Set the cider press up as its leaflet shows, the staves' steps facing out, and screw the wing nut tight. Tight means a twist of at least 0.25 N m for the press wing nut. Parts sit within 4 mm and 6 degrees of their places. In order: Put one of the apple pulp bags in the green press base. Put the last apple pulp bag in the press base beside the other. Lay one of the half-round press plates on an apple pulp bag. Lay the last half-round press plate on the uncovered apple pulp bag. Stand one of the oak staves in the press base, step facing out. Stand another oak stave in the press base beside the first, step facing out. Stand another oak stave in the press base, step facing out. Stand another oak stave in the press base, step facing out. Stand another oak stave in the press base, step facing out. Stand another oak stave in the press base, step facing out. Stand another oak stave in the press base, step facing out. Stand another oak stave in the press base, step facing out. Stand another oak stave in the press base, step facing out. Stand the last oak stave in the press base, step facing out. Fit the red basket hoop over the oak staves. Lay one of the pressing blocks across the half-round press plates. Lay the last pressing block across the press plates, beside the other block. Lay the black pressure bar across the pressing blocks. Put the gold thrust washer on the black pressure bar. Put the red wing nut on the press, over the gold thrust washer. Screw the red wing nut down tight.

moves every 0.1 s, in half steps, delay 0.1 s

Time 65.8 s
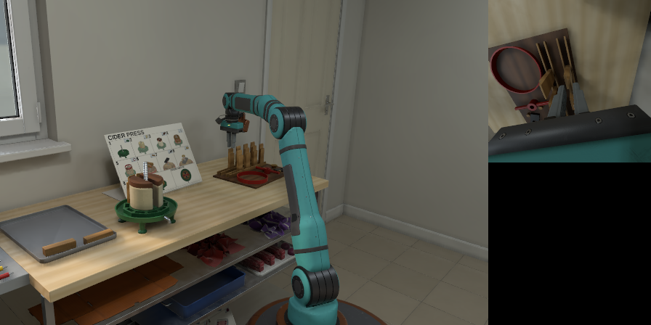C516 R491635775500600500419500559014

R499516498
R499504498500500500497
R500498497
R500496497500500500497
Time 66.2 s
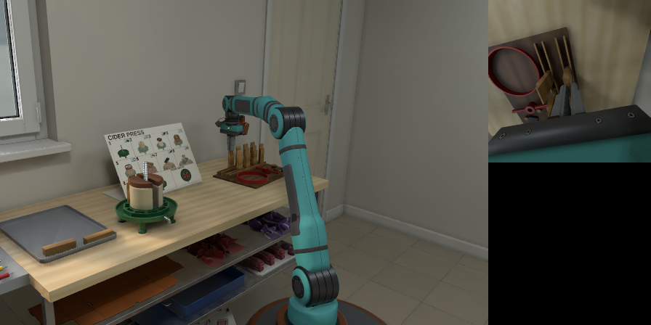C516 R491638775500600500419500559007

hold
R500494497
R500482497
R499464496501500502507
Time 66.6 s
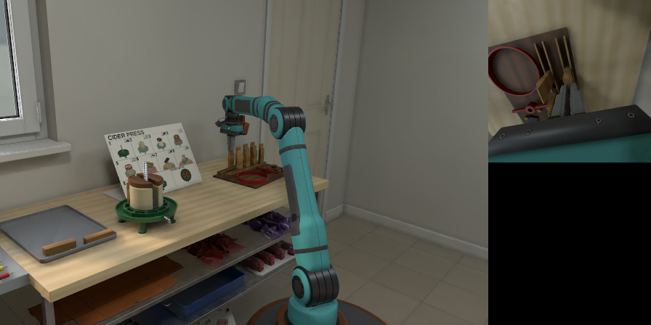C516 R491638775500600500419500559006

R498444494
R492430489500494500500
R475424469500478500500
R452426443500460500500
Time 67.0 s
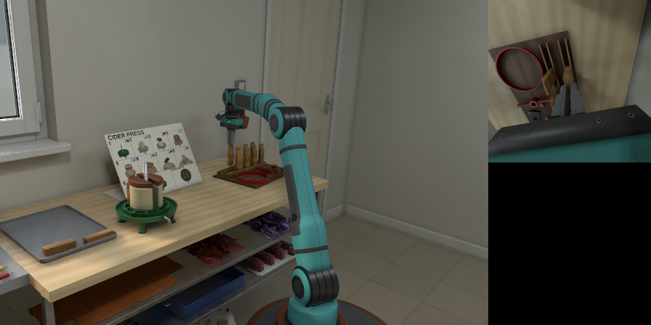C516 R490628774499600500418499557006

R429438415500440500500
R415452397500426500500
R407472388500418500500
R404482384500414500500
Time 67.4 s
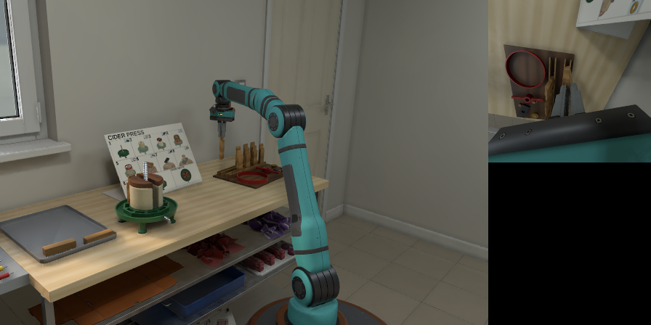C516 R477618759500600500402500522006

R401492384500414500500
R400496383500414500500
R402500383500414502500
R405498383499414502500
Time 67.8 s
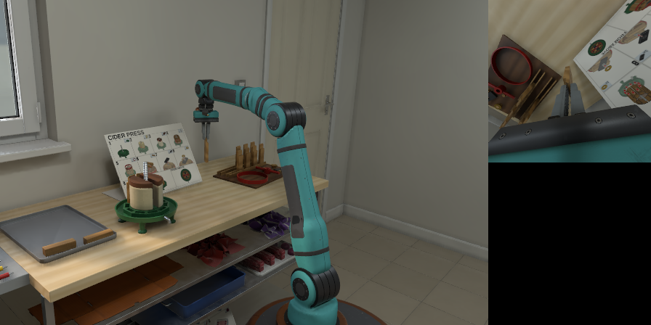C516 R459617738501600501405501467006

R407498382499414502500
R406500381500414500500
R407500379500414500500
R410500376499414501500
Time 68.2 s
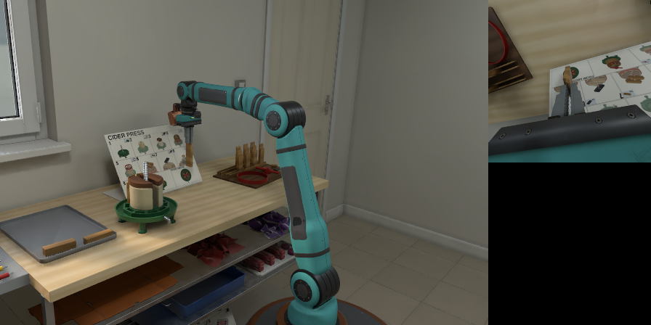C516 R442617717500600501437501423006

R414500375498412501500
R416500374498412501500
R419500374498412501500
R423498371498412500500
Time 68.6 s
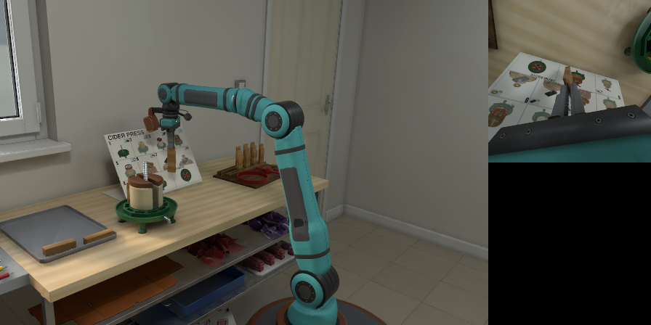C516 R426617694500600501487501401006

R426498368498412500500
R429498366500412502500
R432500365500412502500
R434500365499412502500
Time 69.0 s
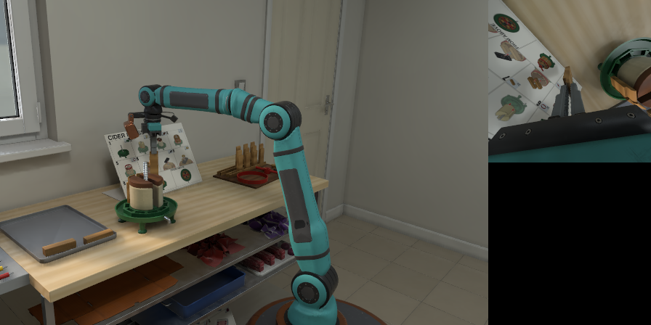C516 R412618670500600501542501409006

R435500366497412501500
R435500363497412500500
R438502361499412501500
R446502361500410500500
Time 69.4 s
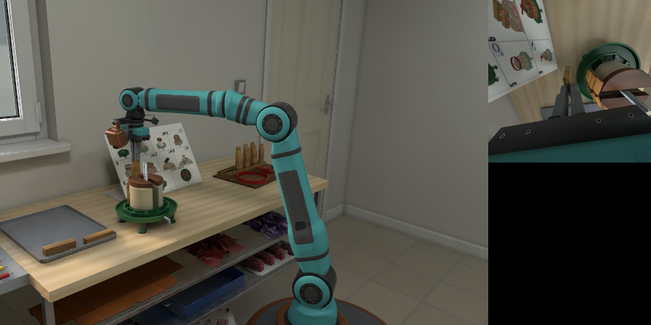C516 R400618645499600501584501446006

R460504365498410501500
R477508374498414501500
R505512401498428500500
R531514429498446500500
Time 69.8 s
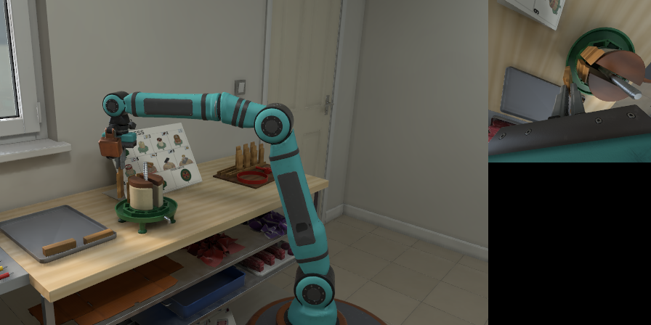C516 R393620621499600500600501499006

R545510464498468500500
R544508485498484500500
R529504497
hold
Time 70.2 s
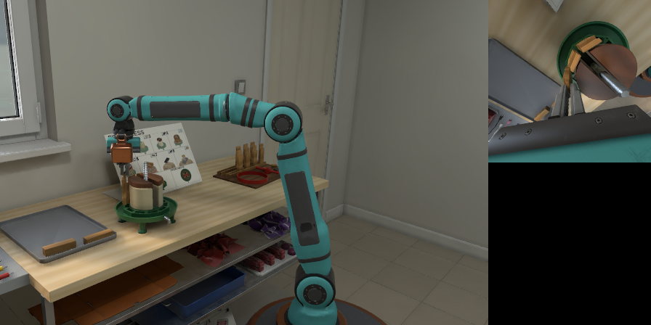C516 R400622615499600499598501519006

hold
hold
R504496501
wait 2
R504496501
R506496503
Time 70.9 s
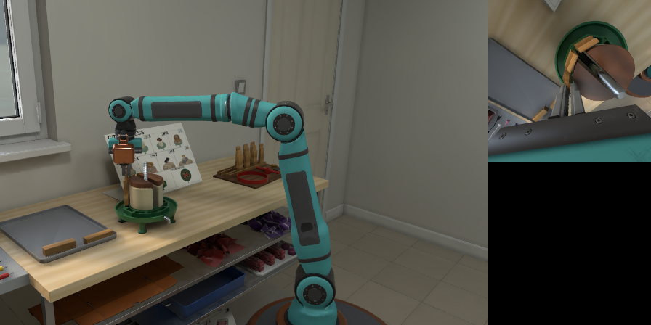C516 R400622615499600499598501519006

hold
hold
hold
R504498501
R504502501
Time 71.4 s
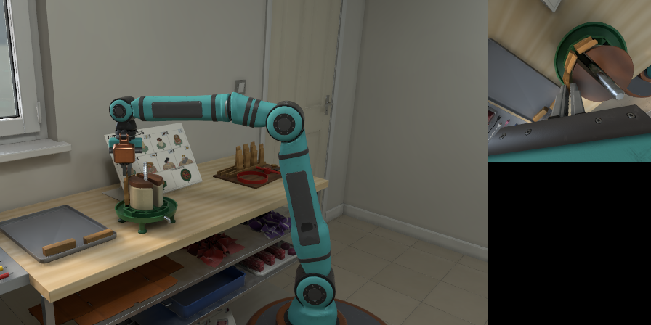C516 R401622615499600499598501519006

R504506503
R504508503
R502510502
R502508500
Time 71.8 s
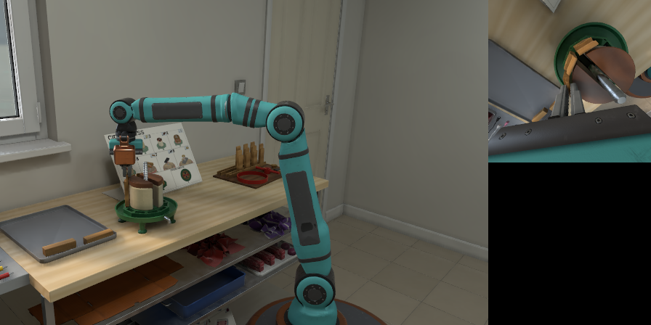C516 R401624616499600499598501519006

R502506498
R504504499
hold
hold
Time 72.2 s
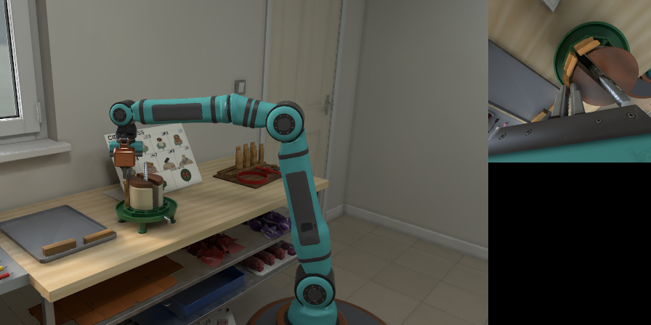C516 R401626615499600499598501519006

R502496500
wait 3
R504498499500500500510
R504498501500500500508
hold
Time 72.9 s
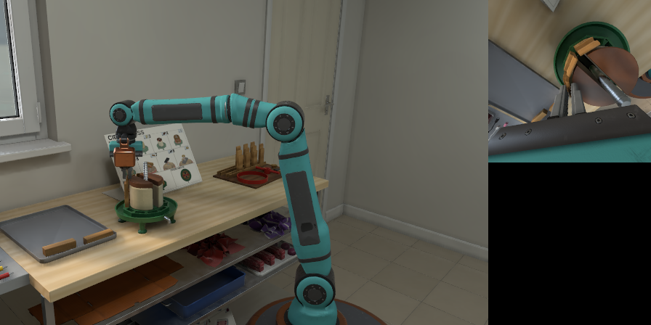C516 R401626615499600499598501519016

R502496500
R502488498
R502474498
R510460510502508502500
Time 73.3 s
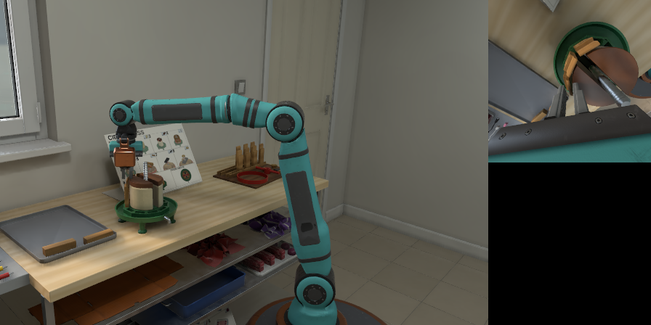C516 R401625616500600499598501519014

R521454528502522502500
R541458556500542500500
R557468583500562500500
R573482605500578500500
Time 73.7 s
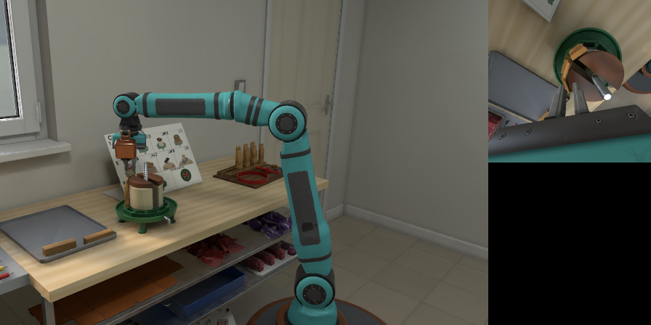C516 R404618620499600500600501506014

R583492617500588500500
R586498623500592500500
R587506625500594500500
R588508626502594499500
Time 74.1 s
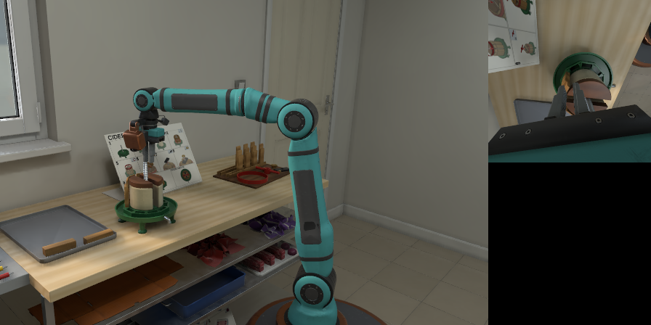C516 R418617640499600499589501455014

R589510626502596499500
R588510626501596499500
R587510627501594498500
R587510625501594498500
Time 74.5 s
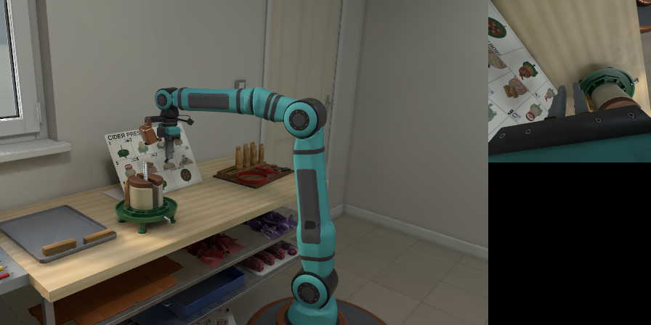C516 R435619666499600500541500409014

R587510625503594499500
R587510626502594500500
R588510626502594500500
R588510628502594500500
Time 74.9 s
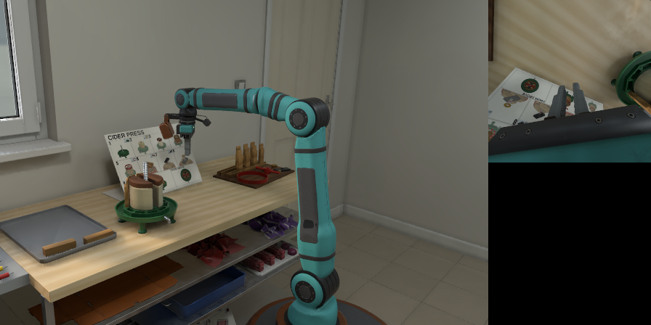C516 R449621686500600500490500401014

R587510626502594499500
R587510626502594499500
R585512626502594499500
R585512624502596499500
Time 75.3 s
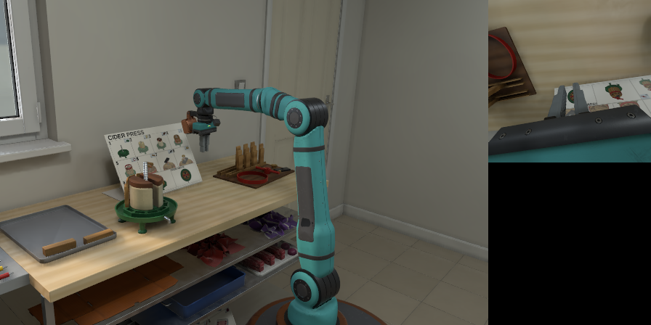C516 R465623710499600500435499424014

R584512626501596498500
R587510625501594498500
R586512626501594498500
R586514623501594498500
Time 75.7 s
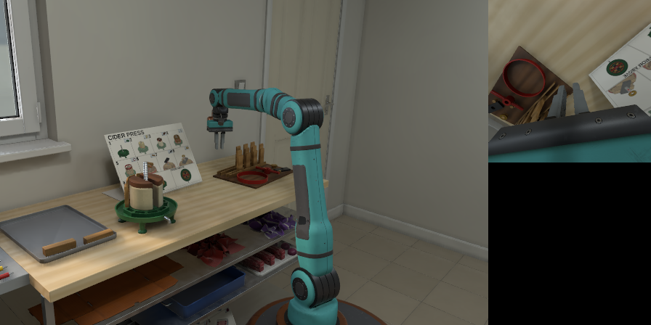C516 R480625733500600500403500475014

R584516623502592500500
R578516614502586500500
R569518601502576500500
R552520577501558497500
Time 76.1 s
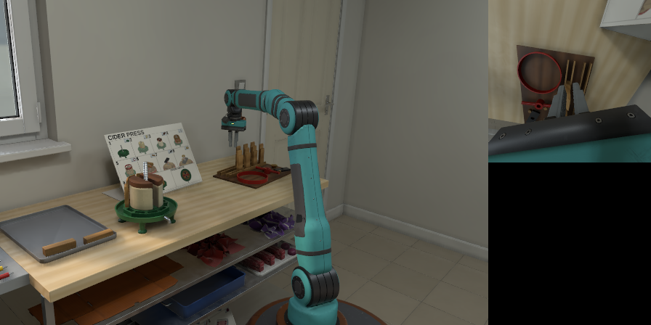C516 R495628755499600500405499533014

R533520550501538497500
R518516526502522499500
hold
hold
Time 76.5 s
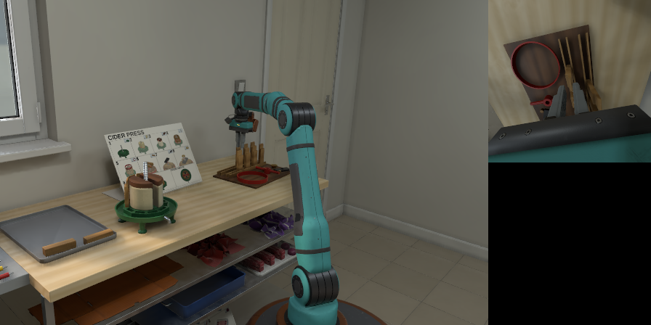C516 R503632766500600500419500559014

hold
hold
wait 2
R496496495
R495498496
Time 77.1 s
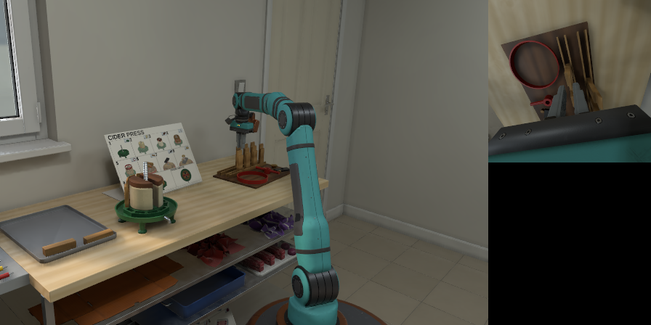C516 R503633767500600501420500560014

hold
hold
R500496497
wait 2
R498504497
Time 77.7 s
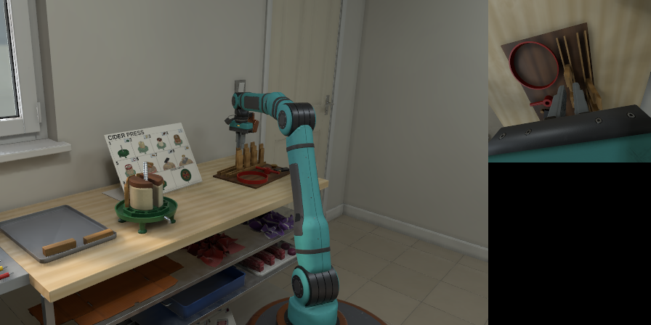C516 R503633767500600501420500560014

R498514497
R498522497
R498526497499500498497
R499520496
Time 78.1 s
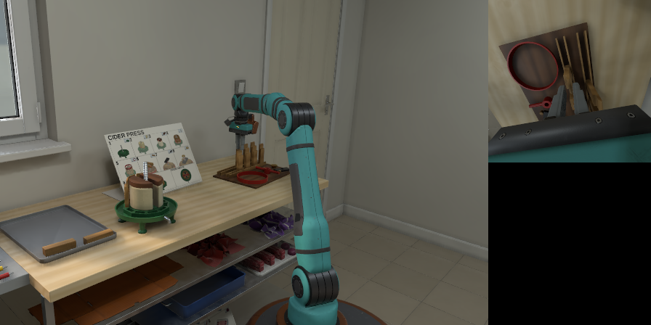C516 R502635767500600501420500560014

R499510496500500500497
hold
R500496497500500500497
R499496498500500500500
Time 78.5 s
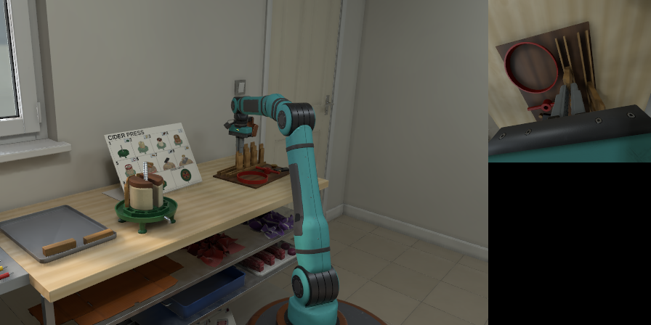C516 R502638766500600500420500560007

hold
R500486497
R500472497500500500507
R499458496
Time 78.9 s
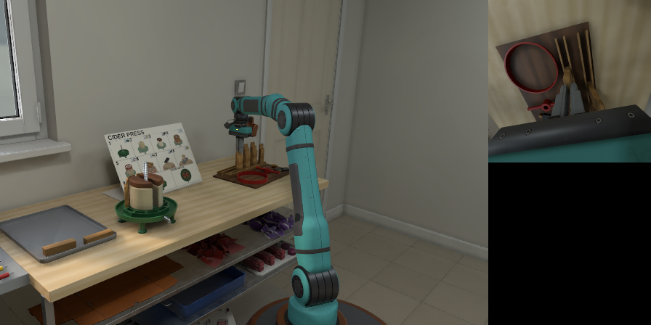C516 R502638766500600500420500560006

R497454492500498500500
R486458478500490500500
R472464459500478500500
R453470430500466500500
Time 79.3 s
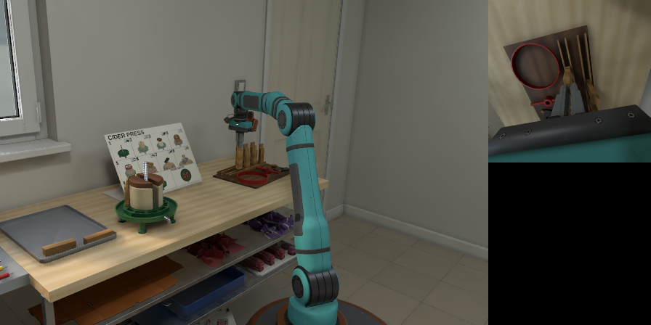C516 R501631765500600500419500558006

R436474406500452500500
R425474389500444500500
R417478380500440500500
R416478377500438500500
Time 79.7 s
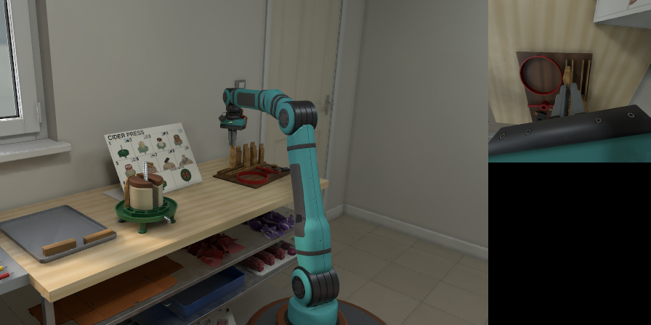C516 R491626750501600500406501534006

R415480377500436500500
R415482377498436500500
R414482378498438502500
R415482377498438502500
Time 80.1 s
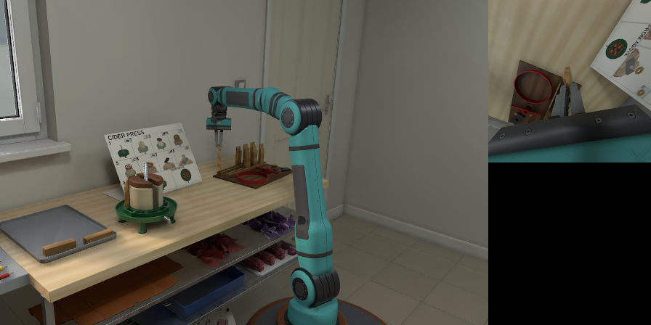C516 R475623728501600501400501494006

R416482376500438502500
R414484376500436500500
R416482377500436500500
R415484378498436499500
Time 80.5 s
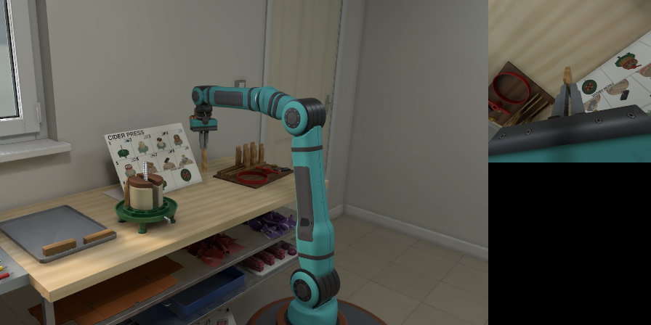C516 R460620706501600501410501456006

R417482377499438502500
R416484376499438502500
R417486376499438501500
R419490375498440501500
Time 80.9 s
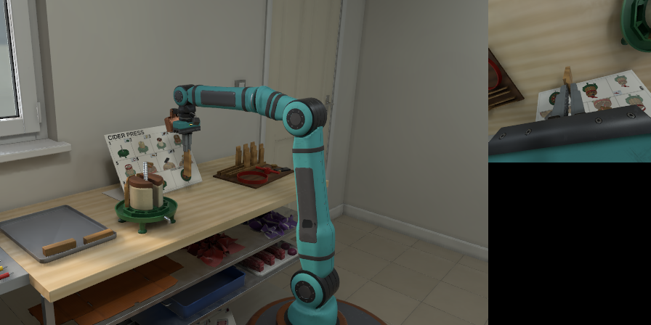C516 R444617684501600502435502424006

R422494374498444501500
R427500371498448501500
R434508368498454501500
R442516374498462501500
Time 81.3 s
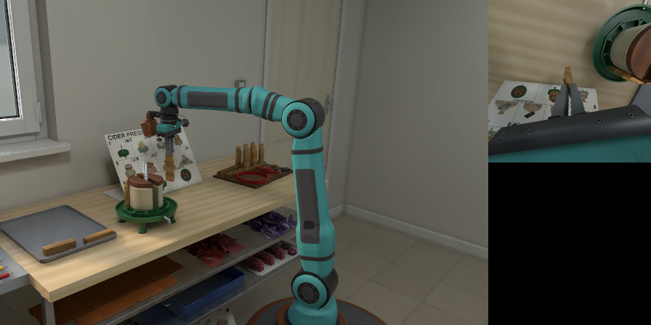C516 R429616661500600502467502406006

R456522384498472501500
R470522406498482500500
R483520434
R493514463
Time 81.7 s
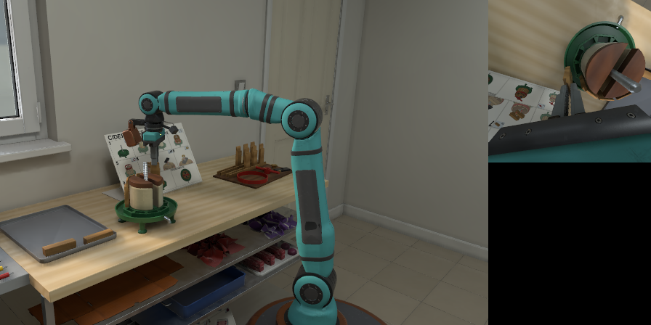C516 R420620639500600502486502401006

R500506484
hold
hold
hold
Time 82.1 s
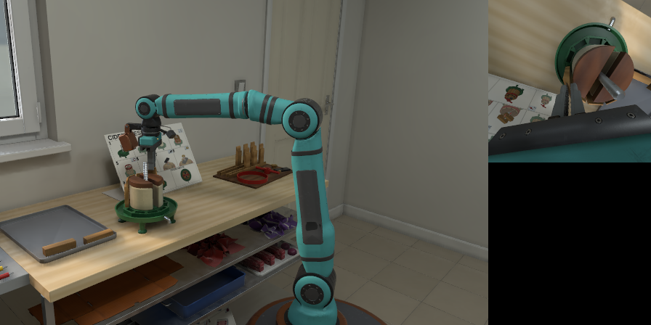C516 R419622635500600501487501401006

hold
hold
R504496501
hold
hold
R504498499
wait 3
R502500500
R502506498
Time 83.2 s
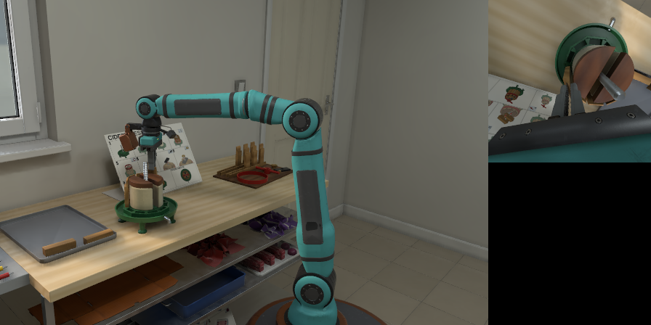C516 R420622635500600501487501401006

R502510498
R502510498
R502508500
R502506500
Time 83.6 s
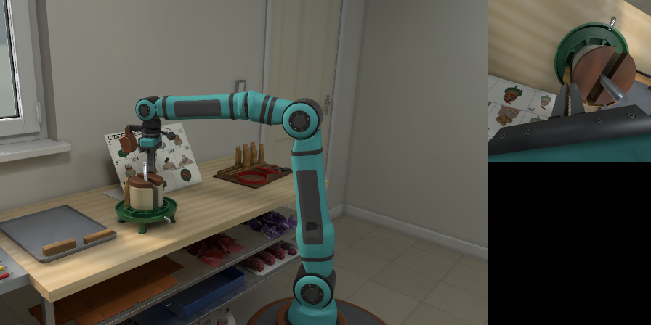C516 R419624635500600501487501401006

R504504499
R504500499
hold
hold
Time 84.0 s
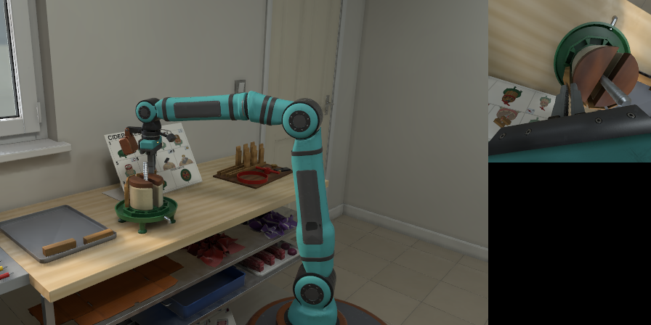C516 R419626634500600501487501401006

R502496500500498500510
R502496500500498500508
hold
hold
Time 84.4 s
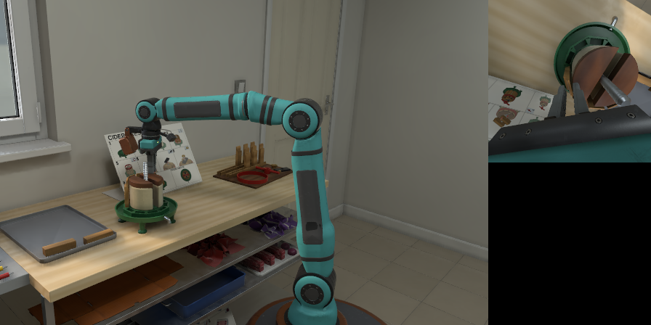C516 R419625634500600501488501401014

R504492500
R504478501
R509470511
R518472530500494500500
R534480560500488500500
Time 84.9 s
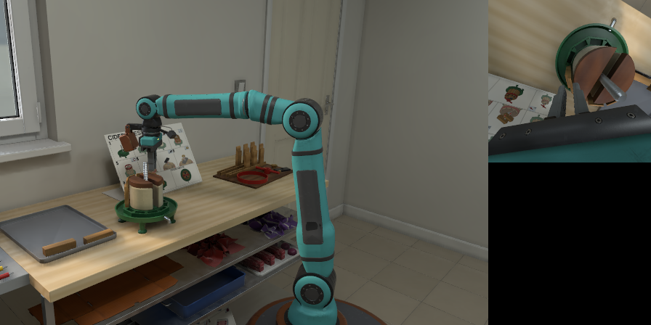C516 R420622636500600501488501401014

R551486591500482500500
R565492615500478500500
R572498628500476500500
R573502632500474500500
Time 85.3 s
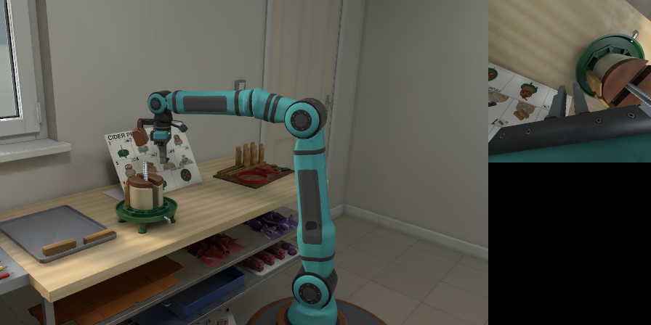C516 R429620652500600501500501400014

R576506635502472500500
R576506637502472500500
R576508637502474500500
R574508637500474500500
